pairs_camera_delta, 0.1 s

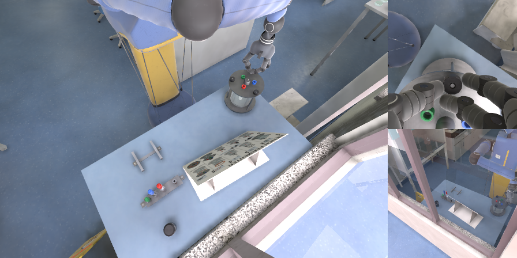R 322 -319 955, 0 41 91, 90 39 -18, 9, tips 0 -23 177, 15 22 178, -15 -7 170. Base. Camera 922, 0 -43 -90

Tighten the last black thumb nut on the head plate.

position x=-1 y=-8 z=-19 rotation rx=-0.5 ry=-1.9 rz=-3.8 grip=+19 thumb thumb_x=+0 thumb_y=-7 thumb_z=-1 index index_x=+0 index_y=+7 index_z=+0 middle middle_x=+0 middle_y=+23 middle_z=+5 | base forward=+0 left=+0 turn_left=+0.0
